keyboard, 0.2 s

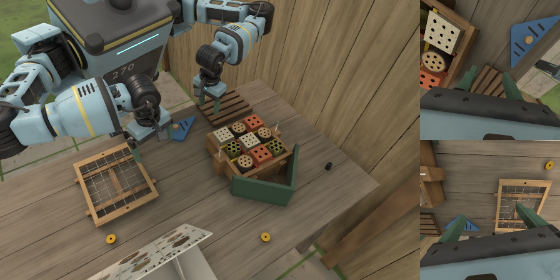R -150 651 504, 0 100 0, -69 0 -73, 110. L 14 712 740, 0 100 0, -77 0 63, 56. Base. Camera 1651, 2 77 63, 100 -2 0

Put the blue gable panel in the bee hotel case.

L> a42 f19 w5 e7 x4
